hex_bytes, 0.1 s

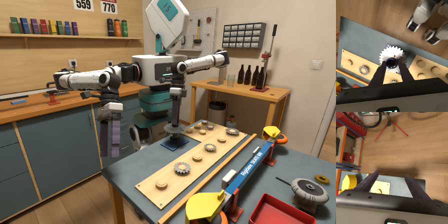R -200 349 509, 4 86 -51, -61 42 67, 96. L 38 359 811, -5 98 -17, 24 17 95, 42. Base. Camera 481, 0 36 93, 100 0 0

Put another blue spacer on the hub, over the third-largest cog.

8008008008008008003F18017F78067C27FD801BEF800800800
